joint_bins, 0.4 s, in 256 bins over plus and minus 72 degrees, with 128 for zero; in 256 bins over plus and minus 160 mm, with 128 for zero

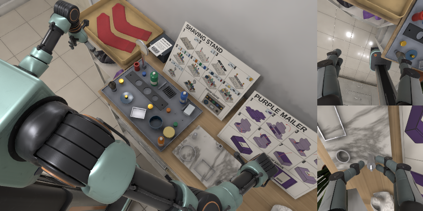R joints -3 49 53 57 -64 -1, 318 -643 69, 0 0 -100, 88 -48 0, 25, tips 0 -22 146, 12 21 146, -12 21 146. L joints 14 -1 92 -1 -106 90, 491 230 189, 0 0 -100, 0 -100 0, 126, tips 0 75 145, 12 -74 147, -12 -74 147. Torso joints 918. Base. Camera 62 -400 1032, 36 20 -91, 47 -88 0

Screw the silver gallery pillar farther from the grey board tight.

130 128 126 128 128 39 51 128 128 128 128 128 128 128 128 128 128 128 128 128 128 128 255 128 128 128 128 128 128 128 128 128 128 128 128 128
